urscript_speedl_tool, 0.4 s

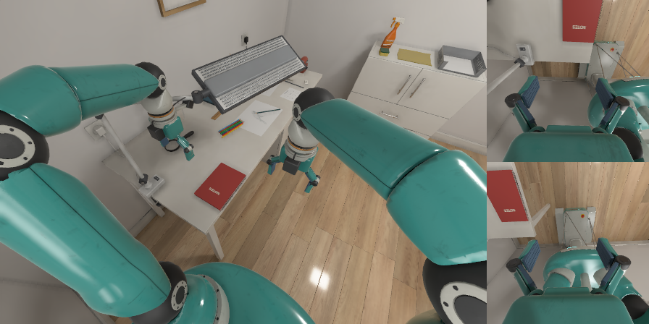R 125 440 283, 0 100 0, 85 0 -53, 96. L -206 448 396, 0 100 0, 85 0 -53, 96. Camera 771, 0 79 62, 100 0 0

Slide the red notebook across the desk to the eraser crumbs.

speedl(in_tool([0.001, 0.000, 0.019, 0.00, 0.00, 0.00]), a=5) # right
rq_move(0) # right
speedl(in_tool([0.000, 0.001, 0.018, 0.00, 0.00, 0.00]), a=5) # left
rq_move(0) # left
